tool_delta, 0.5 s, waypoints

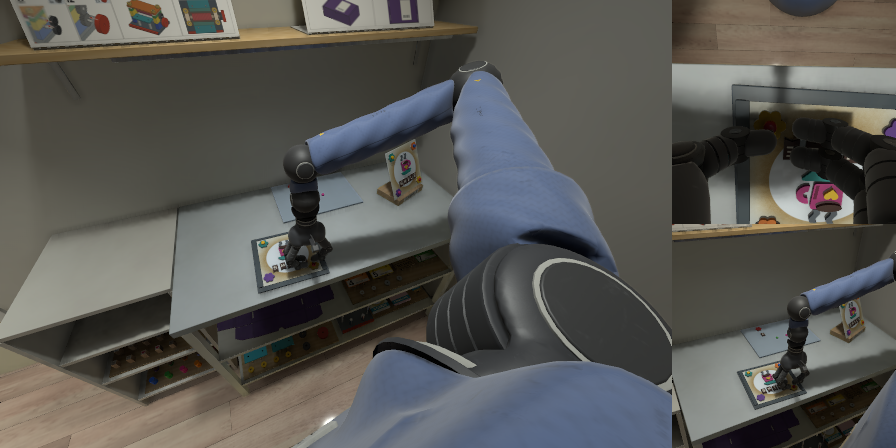R -91 665 515, -4 100 -2, -94 -4 -33, 13, tips 0 -19 159, 15 17 160, -15 17 160. Camera 1497, 0 69 72, 100 0 0

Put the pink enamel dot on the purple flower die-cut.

R417466473501501499508t500496501i500504500m500504500
